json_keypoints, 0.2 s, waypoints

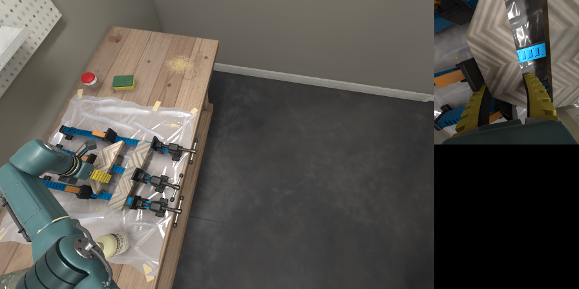R 290 468 72, 0 0 -100, -8 -100 0, 62. Base. Camera 255 12 728, 35 8 -93, 22 -98 0
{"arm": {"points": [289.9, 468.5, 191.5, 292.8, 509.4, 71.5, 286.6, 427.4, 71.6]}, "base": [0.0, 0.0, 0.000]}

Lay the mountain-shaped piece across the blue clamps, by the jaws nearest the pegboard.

{"arm": {"points": [290.3, 469.4, 182.5, 293.2, 505.8, 62.6, 287.7, 433.4, 62.5]}}
